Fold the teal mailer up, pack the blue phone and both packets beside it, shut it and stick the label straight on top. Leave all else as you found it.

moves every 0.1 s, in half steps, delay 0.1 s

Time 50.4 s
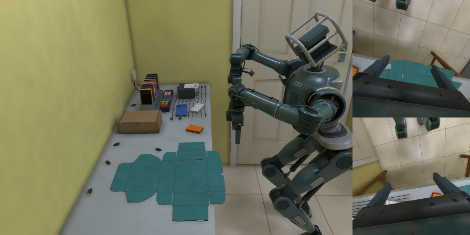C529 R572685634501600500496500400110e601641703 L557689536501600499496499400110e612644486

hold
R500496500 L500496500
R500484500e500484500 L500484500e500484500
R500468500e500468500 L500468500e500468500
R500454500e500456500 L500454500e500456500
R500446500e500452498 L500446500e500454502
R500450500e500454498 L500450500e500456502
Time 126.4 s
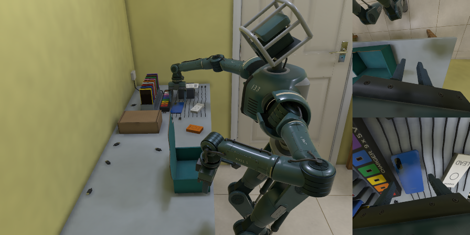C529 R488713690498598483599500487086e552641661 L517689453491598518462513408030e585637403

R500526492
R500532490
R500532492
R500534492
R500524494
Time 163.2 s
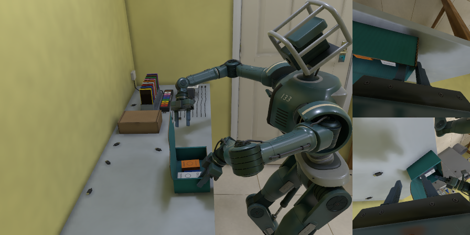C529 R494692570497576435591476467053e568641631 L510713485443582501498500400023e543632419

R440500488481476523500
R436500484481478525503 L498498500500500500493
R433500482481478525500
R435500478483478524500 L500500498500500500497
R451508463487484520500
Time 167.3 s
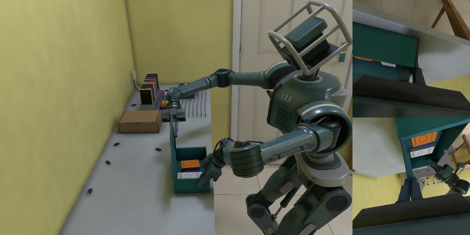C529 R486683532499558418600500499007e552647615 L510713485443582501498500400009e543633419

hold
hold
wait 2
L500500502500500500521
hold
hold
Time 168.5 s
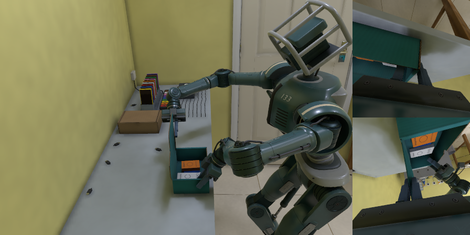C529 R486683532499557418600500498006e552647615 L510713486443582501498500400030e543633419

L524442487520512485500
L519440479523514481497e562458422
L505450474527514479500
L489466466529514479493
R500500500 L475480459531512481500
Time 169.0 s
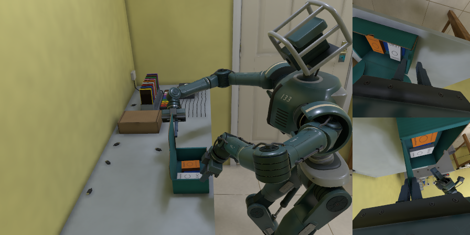C529 R486683532499557418600500498006e552647615 L514699481458587524489521403023e555625402

L469486455531512481493
R500500500500500500500 L465488455531512481500
L465488455531510481494
L463490457531510481500
L461490463531512481500
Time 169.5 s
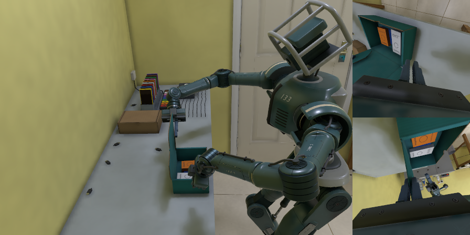C529 R486683532499557418600500498006e552647615 L505696469476582552487550414009e569628390

L455488471532512483497
L449486479534510483500
L440486490533506481497
L430486500533504481500
L424486512532504483500e434548564
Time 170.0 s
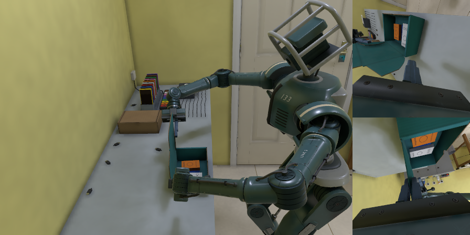C529 R486683532499557418600500498006e552647615 L491693463494566575492575434000e564637393

L427486520530502485500e432556574
L447492535524500487500e452552565
L477498555512500494500e475540541
L504500558e494522512
L525498543
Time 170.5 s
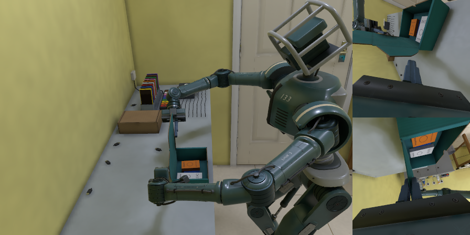C529 R486683532499557418600500498006e552647615 L479690472502550587499587450000e550650409

L543494525500498500500
L554488517
L559484524
L553484537
L541486545
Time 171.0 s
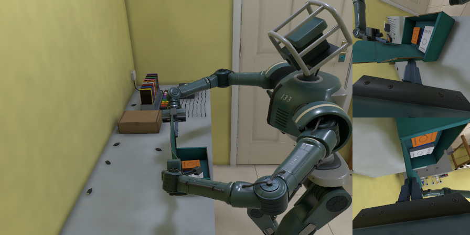C529 R487683532500557418600500500007e552647615 L491688480501550586499586450000e557650401

L525484549
R498502500502506506500 L517490538
R506502500502504512500 L515498522500502504500
R514504500501504520500 L516506508500502508500
R520506497501504528500 L518512502500500512500
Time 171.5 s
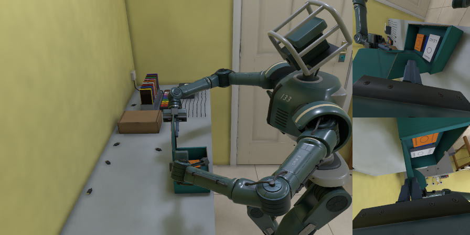C529 R488683532497557418600505500006e553648616 L497686488500550586497586450000e558649400

R524508497501504534500e535500539 L520518501500500514500e518502484
R526510497501502536500e537500539 L522522501500500514500
R526514499499502538500e539506537 L520524499500502514500
R526516499499502538500 L518526500500502514500
R526518499501502538500 L516528502500500514500
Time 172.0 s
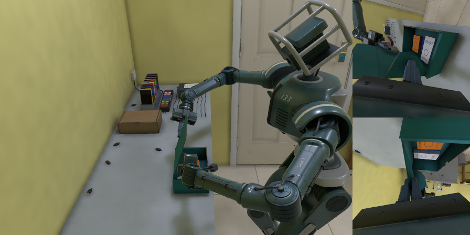C529 R494684532478553418593536499007e562648625 L502691488494549587486586450000e563650396

R526520499501502538500 L514528502498500516500
R524522499499500536500 L512528500498500514500
R520520499499500530500 L510524500500500512500
R516520500501500526500 L508522500500500512500
R512518500501500522500 L506518502500500510500
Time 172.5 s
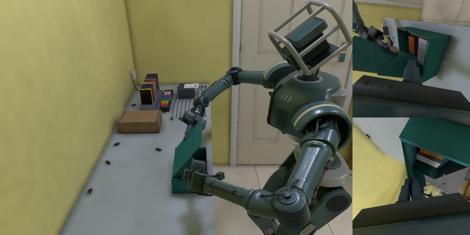C529 R500688532462544419577564499006e571652632 L506697488488548587475583451000e568654393

R508514500500500514500 L502514502
L500506502500500502500
hold
hold
L494486484488506508510
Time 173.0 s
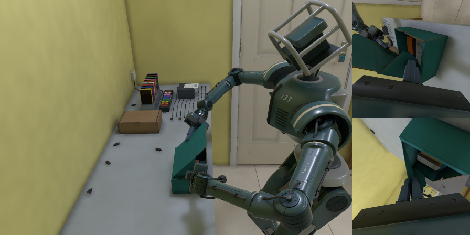C529 R502690532458541419571571499006e573653633 L506699488486547587472582451000e569655392

L489472468479512519511
R500506500500500500500 L487462460475516525500
L489462462475516523508
L489464468473518523500
L491468478473520521506e488466502
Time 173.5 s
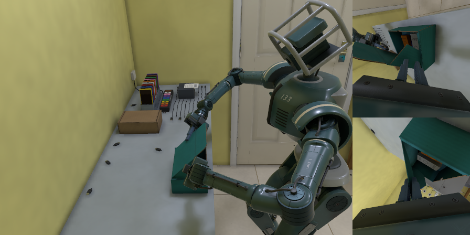C529 R502690532458540419570571499006e573653633 L504691480486561578453565441017e569649391

L494472490475522519500e484470506
L496474498474524517506e480474511
L498476502474524517500e476474515
L500476506474524517506
L500476508474526515500
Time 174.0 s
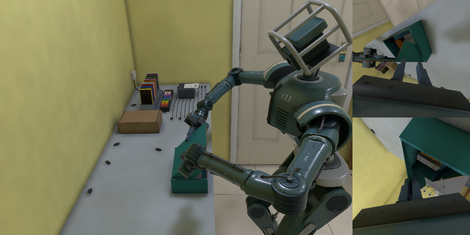C529 R502690532458540419570571499006e573653633 L503684478490576564431541441033e565641393

L500476508474526515505
L498476506474524515500
L498476506474524515506
L498478506474524515500
L500478506474526517506
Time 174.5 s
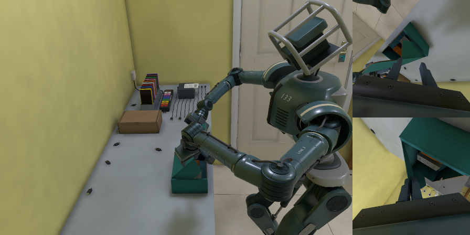C529 R502690532458540419570571499006e573653633 L502677480491588547414517452046e558635398

L500476506474526517500
L498476508474524515505
L500478514474524515500
L501480520474526515503
L503482536472526513500e469464547
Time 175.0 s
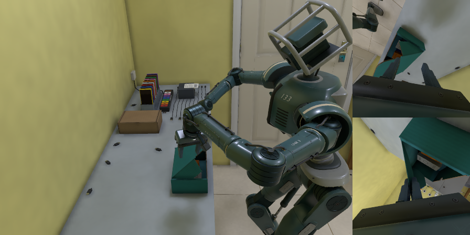C529 R502690532458540419570571499006e573653633 L502671482487595528404495472060e553628405

L504484556472524509500e460462567
L506488580474524507500e452464589
L509494594474522505500e453470603
L513500598476522505500e459474609
L516506588478520505500e471480599
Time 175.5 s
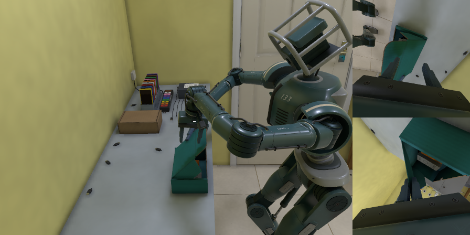C529 R502690532458540419570571499006e573653633 L504668501484598508401484496060e542619424

L525524553486512502500
L531542519
L524556501
L514564500502500500497
L502568500
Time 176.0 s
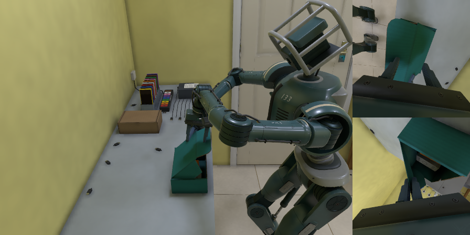C529 R502691532458541419570571500007e573653633 L511676510483598501402483505060e538619437

L494564498500500502493
L480552499500500508500
L468542499502498518493
L468530499503498528500e500504498
L474518499501498532494e502494496
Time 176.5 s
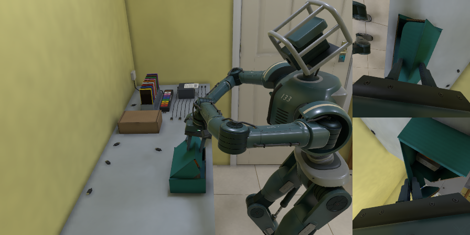C529 R502690532457541419570572500007e573653633 L507688510475597502403475505044e537626437

L484510500501500524500
hold
hold
L496504498
R504500498498500498528
hold
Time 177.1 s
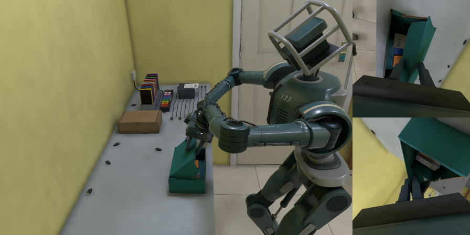C529 R501690532457541419570571499006e573653633 L505690511463593502407462506038e537625437

hold
hold
hold
hold
R504502504
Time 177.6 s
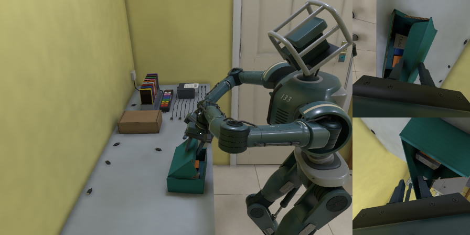C529 R502690532458540419571571498034e573653633 L505690510463593501407463506039e537625437

R515490524
R527478547
R536470563
R534470569502502502500
R530476571506510508500
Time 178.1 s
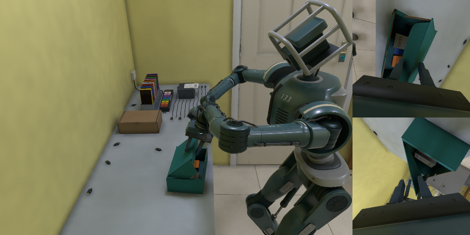C529 R506686540457540419571571498034e582651638 L505690511462593502408462506039e537625437

R524486573510518514500
R518494564512520516500
R511498552512520514500
R507500544512520514497 L500506498502500502500
R507498540512520514500 L504514498502502510500
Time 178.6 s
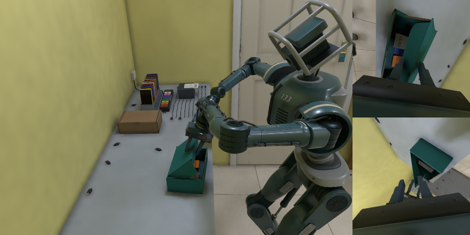C529 R513682558442542430562578496034e599643645 L505690510462593502408462506039e537625437

R507500538510518514500 L506522496500504516500
R507500540510518514500 L508526498500504518504
R505502544512518512500 L510526498500502512500
R505500546512518512500 L514524498502500508500
R505500552512520514500 L518524498502500504495
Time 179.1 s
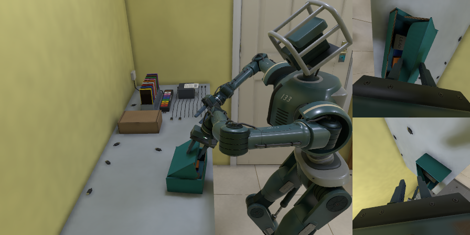C529 R515682569427541446551586495031e609639647 L507694510452588504413452508044e537627436

R508500568512524516500 L526524497500500496500
R508502588514526514500 L530524497498500488493
R505504598514524510500 L528522497499500478500
R501506602512518504500 L522518497499498472500
R499508602510514500500 L514512498497498466500e500500500
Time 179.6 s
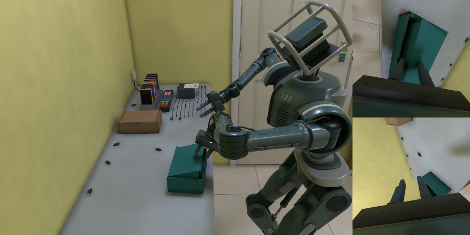C529 R517682588413537467541591497031e621632646 L513699510457590504410456509036e537630435

R499510600508512496500 L510510500497500464500
R497510600508512494500 L508506502497500462500
R497508600508512494500 L506508500497500462500
R497510600506512494500 L504508500497500462500
R497510600506512496500 L502508500497500464503
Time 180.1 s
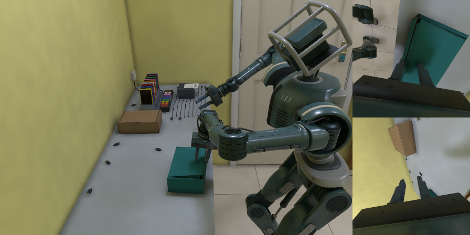C529 R517685615412542480543590499031e630627644 L516702509487599501401487509035e536632437

R497510602508512496500 L502508502499500464500
R497510602508510494500 L500510500499500466500
R497510600508510494500 L500512500499500474500
R497510596506512496500 L500516500498500484500e498510518
R498508588506510496500 L500518502
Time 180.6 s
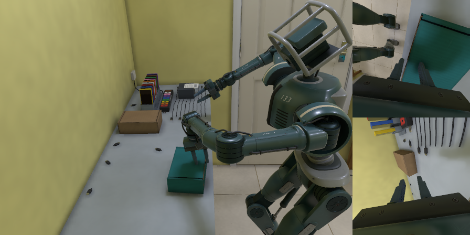C529 R516687642412548492548588500031e631626644 L516704509518598499402518508038e535637442

R498506572506508496500 L500520500
R499506540
R498504514
R498502502 L502518500
hold
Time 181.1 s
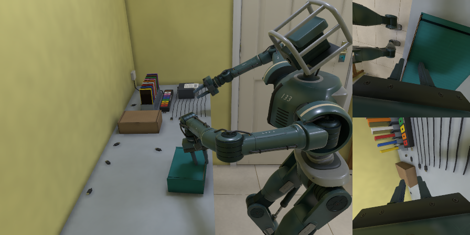C529 R516688657413550498550587501031e630627645 L516705509520598498402520508037e535637443

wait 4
R496502500
hold
hold
R498502500
hold
hold
L502506500
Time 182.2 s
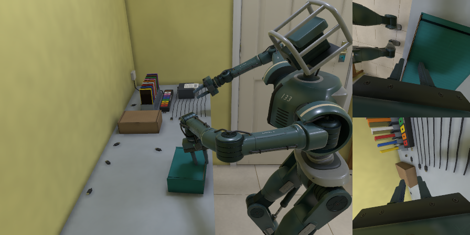C529 R516688657413550499550587501031e629627645 L516705509520598498402520508037e535637443

L502490500500502498494
L492472494500502500500
L480458483502500504493
L461458467502498510500
L447466455500500514493
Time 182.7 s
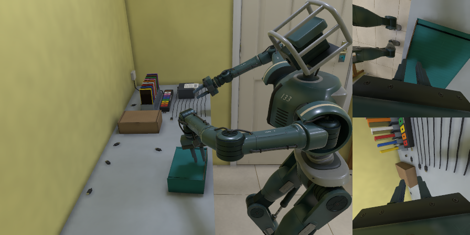C529 R516689657413550498550587501031e629627645 L513699507518598499402518509025e535635441

L439468450500500518500e509470468
L439470448500500518493
L441472450502500516500
L447474455500500514496
L463482469500500512500
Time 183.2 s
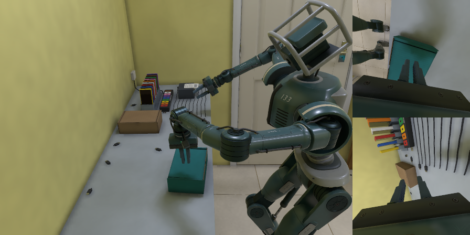C529 R516688657413550498550587501031e629627645 L498691494504600500400504509007e537629433

L484492486500500506497
hold
hold
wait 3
R502500500
hold
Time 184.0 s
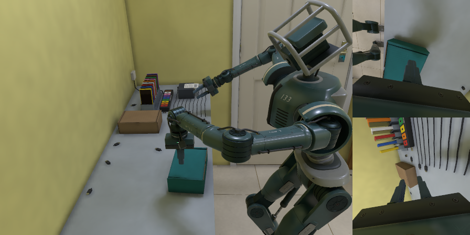C529 R516689657413550498550587501031e629627645 L494689491500600500400500509000e538628430

hold
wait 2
B500497500
B500493499
B500489498
B500485498
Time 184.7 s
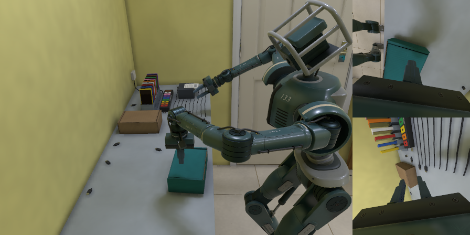C529 R516688658413550499550587501031e630627646 L494689492500600500400500509000e538628432

B500480498
B500476497
B499473496
B499470496
B499468496
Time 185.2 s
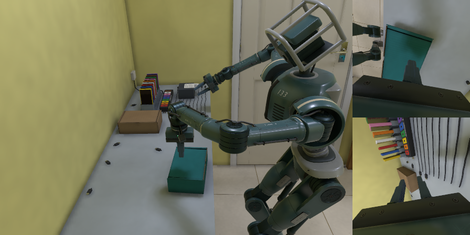C529 R518689670413550499550587500031e632627657 L494689505500600500400500510000e538628443

B500466496
B500464495
B500462495
B499461495
B499461495
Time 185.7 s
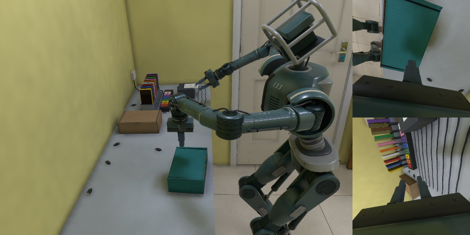C529 R521688690413550501550587499031e635627675 L495689525500600500401500512000e537628463

B499461495
B499462495
B499463495
B500465495
B500468496
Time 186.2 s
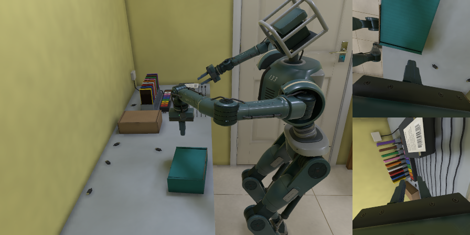C529 R526689712413550502550587498031e639627695 L497689548500600500401500513000e537628485

B500470496
B499473496
B499477497
B500481498
B500484498
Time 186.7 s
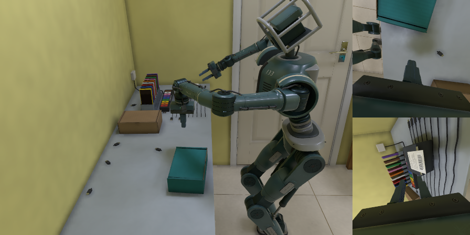C529 R529689729413550504550587498031e642627710 L498689565500600500401500515000e538628502

B500488498
B500493499
hold
hold
hold
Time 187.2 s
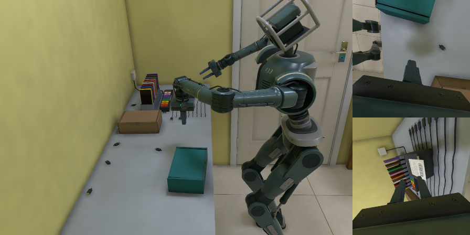C529 R530689735413550504550587497031e643627715 L498689571500600500401500515000e538628508

hold
hold
hold
Re496492500
hold
Re492486500
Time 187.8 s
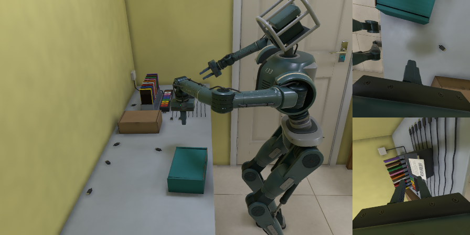C529 R530688735413550504550587497031e643626715 L498689571500600500401500515000e538628508

hold
Re490488500
hold
R500500500e490488500
Re494484498
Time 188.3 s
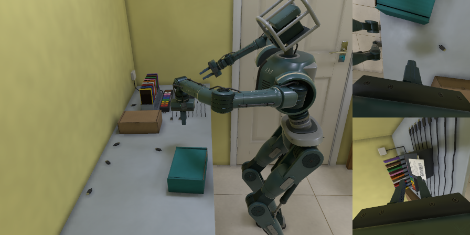C529 R530689735413550504550587498031e641624715 L498689571500600500401500515000e538628508

hold
Re494484498
hold
Re490480498
Re486480498
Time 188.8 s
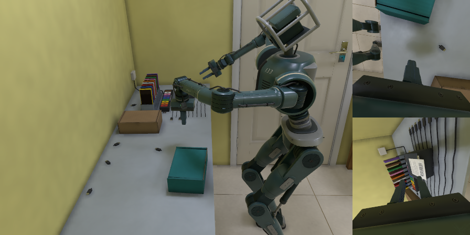C529 R530689735414550504550587497031e639620715 L498689571500600500401500515000e538628508

Re482480498
Re482482498
Re482476496
R502506500500500506500e486494500
R502524498500500518500e502532508
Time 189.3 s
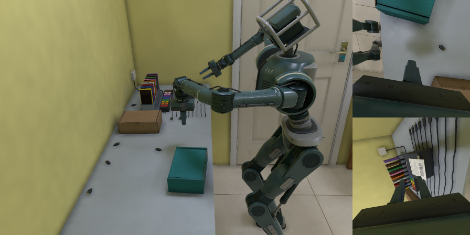C529 R530689735413550504550587497031e635615715 L498689571500600500401500515000e538628508

R502540498501502530500
R500546498501502536500
R500546500503502536500
R498546498503502534500
R492542498503502532497
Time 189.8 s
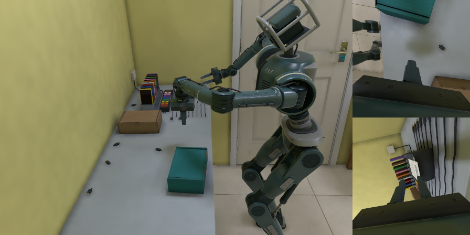C529 R531698734404527505527596498031e633628718 L498689571500600500401500515000e538628508

R480530501503502528497
R470518501501500522500
R468508501500500512500
R470502503500500506497
R470498503
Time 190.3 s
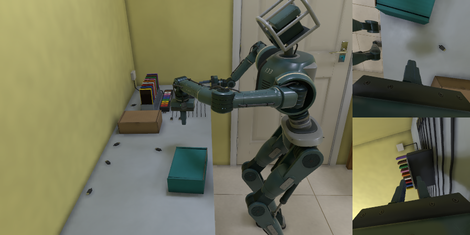C529 R525705734400505506505600499028e625643718 L498689571500600500401500515000e538628508

R474498501
R486500500500500500500
hold
hold
R500500500500500500495
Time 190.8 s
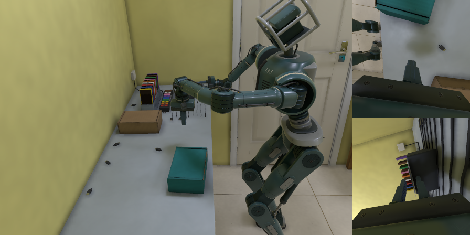C529 R520705735400504506504600500025e623646718 L498689571500600500401500515000e538628508

hold
R500500500500500500495
hold
R500500500500500500495
hold
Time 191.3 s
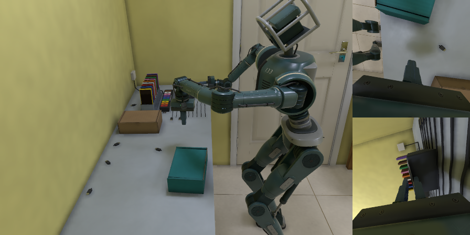C529 R520705735400504506504600500016e623646718 L498689571500600500401500515000e538628508

R500500500500500500497
hold
R500500500500500500497
hold
hold
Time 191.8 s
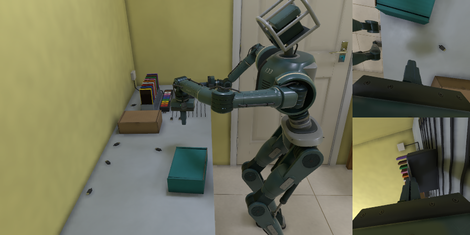C529 R520705735400504506504600500000e623646718 L498689571500600500401500515000e538628508

hold
R500496500
R500488500500500496500
R500480500500500492500
R502472500498500490500
